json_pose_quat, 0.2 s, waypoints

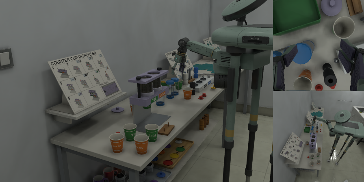R 802 -283 173, 28 -1 -96, -4 -100 0, 90. Base. Camera -552 1386 682, 71 -64 -29, -68 -73 -4
{"arm": {"position": [0.802, -0.283, 0.173], "rotation": [0.003, 0.990, -0.021, 0.142], "gripper": 0.090}, "base": [0.000, 0.000, 0.000]}

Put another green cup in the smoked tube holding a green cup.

{"arm": {"position": [0.823, -0.329, 0.152], "rotation": [0.005, 0.990, -0.032, 0.140]}}
